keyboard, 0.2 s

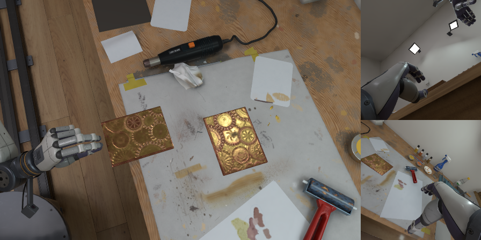R 78 476 -113, 0 100 0, 95 0 31, 96, tips 15 -12 123, 21 106 124, 4 106 125, -13 107 122, -28 104 102. L -153 678 186, 93 18 32, -17 98 -6, 24, tips 15 -27 124, 23 -66 125, 7 -67 125, -10 -40 66, -21 -39 59. Camera 694, 6 94 35, 100 -6 0

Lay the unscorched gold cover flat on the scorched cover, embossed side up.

L> d1 f9 i2 l7 x1
